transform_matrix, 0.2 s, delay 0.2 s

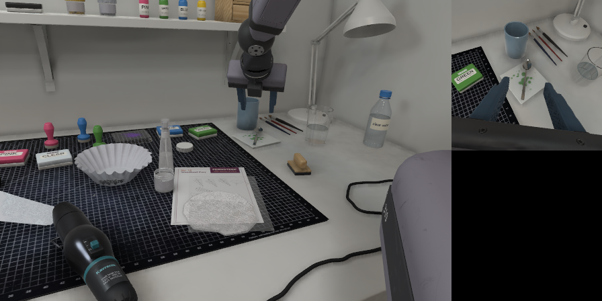R 411 -602 131, 12 -72 -69, -99 -17 0, 64. Camera 209 214 356, 30 -87 -40, -93 -35 5
matrix: 0.118 -0.986 0.120 0.411 -0.676 -0.168 -0.717 -0.602 0.727 0.003 -0.686 0.131; gripper: 0.064

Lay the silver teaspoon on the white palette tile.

done
